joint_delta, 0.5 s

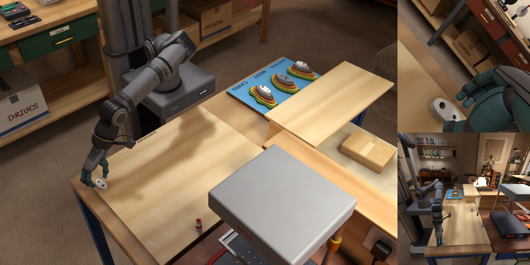R joints 11 57 -68 84 52 38 3, 361 -478 35, 0 0 -100, 9 -100 0, 31, tips 13 18 104, 17 61 105, 3 60 105. Torso joints 481. Base. Camera 1121 -723 916, -55 47 -69, 66 75 -2

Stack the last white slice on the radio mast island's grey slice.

R503503515509510481494501t500500500m500500500 B500500500
